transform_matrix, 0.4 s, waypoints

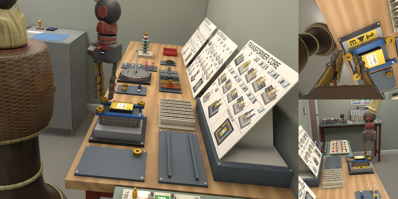R 348 -285 111, -1 0 -100, 71 -71 -1, 32. Base. Camera 113 -1156 498, 39 83 -41, 92 -39 9
matrix: 0.707 0.707 -0.010 0.348 0.707 -0.707 0.001 -0.285 -0.006 -0.008 -1.000 0.111; gripper: 0.032
base: 0.000 0.000 0.000

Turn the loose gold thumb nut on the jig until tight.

matrix: -0.131 0.991 -0.009 0.347 0.991 0.131 0.002 -0.284 0.003 -0.008 -1.000 0.110
